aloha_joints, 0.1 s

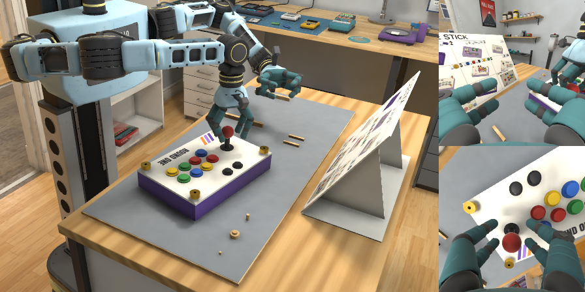R joints 104 -2 -100 68 -78 87 7, 495 62 120, 7 -4 -100, -49 -87 0, 44, tips 18 -30 131, 19 30 131, -19 30 131, -19 -30 131. L joints 100 93 -118 118 -147 -17 -44, 529 269 178, 78 -63 -7, -63 -78 0, 39, tips 18 28 112, 19 -28 112, -19 -27 112, -19 27 112. Torso joints 653. Base. Camera 1082 -743 679, -52 68 -52, 78 63 3
[1.754, 1.627, -2.065, 2.068, -2.571, -0.290, -0.767, 0.35, 0.018, 0.028, 0.112, 0.019, -0.028, 0.112, -0.019, -0.027, 0.112, -0.019, 0.027, 0.112, 1.822, -0.027, -1.749, 1.185, -1.353, 1.510, 0.122, 0.39, 0.018, -0.030, 0.131, 0.019, 0.030, 0.131, -0.019, 0.030, 0.131, -0.019, -0.030, 0.131, 0.653, 0.000, 0.000, 0.000]

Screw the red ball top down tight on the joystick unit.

[1.754, 1.627, -2.065, 2.067, -2.571, -0.290, -0.767, 0.35, 0.018, 0.028, 0.112, 0.019, -0.028, 0.112, -0.019, -0.028, 0.112, -0.019, 0.027, 0.112, 1.791, -0.022, -1.707, 1.187, -1.392, 1.488, -0.472, 0.39, 0.018, -0.030, 0.131, 0.019, 0.030, 0.131, -0.019, 0.030, 0.131, -0.019, -0.030, 0.131, 0.653, 0.000, 0.000, 0.000]
